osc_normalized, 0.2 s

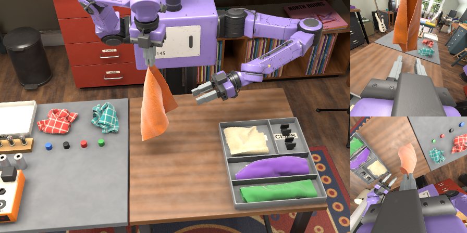R 475 -99 400, 0 0 -100, -33 -94 0, 2. L 423 54 187, 23 -94 -24, -97 -24 0, 34. Base. Camera 1461 -80 1177, -69 4 -72, 8 100 -2

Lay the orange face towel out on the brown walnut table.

[0.000, 0.000, 0.000, 0.000, 0.000, 0.000, 0.94, 0.015, -0.046, -0.006, 0.000, 0.000, 0.000, 0.33, 0.000, 0.000, 0.000]
